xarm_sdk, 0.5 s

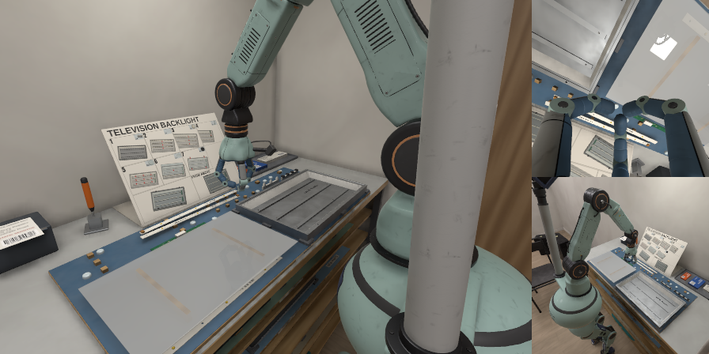R 407 2 125, 0 0 -100, 0 100 0, 11, tips 0 -17 130, 10 6 129, -10 6 129. Base. Camera -83 498 440, 58 -73 -37, -78 -62 1
arm.set_servo_cartesian([406.6, 2.1, 124.8, -180.0, 0.0, 180.0])
arm.set_gripper_position(66)
arm.move_thumb(0.0, -17.1, 130.2)
arm.move_index(10.1, 6.0, 129.1)
arm.move_middle(-10.1, 6.0, 129.1)
base.move(0.0, 0.0, 0.0)

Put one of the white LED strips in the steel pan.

arm.set_servo_cartesian([473.0, 10.4, 124.6, -180.0, 0.0, 180.0])
arm.set_gripper_position(118)
arm.move_thumb(0.0, -18.4, 132.9)
arm.move_index(15.4, 8.7, 132.9)
arm.move_middle(-15.4, 8.7, 133.0)
base.move(0.0, -0.2, 0.0)
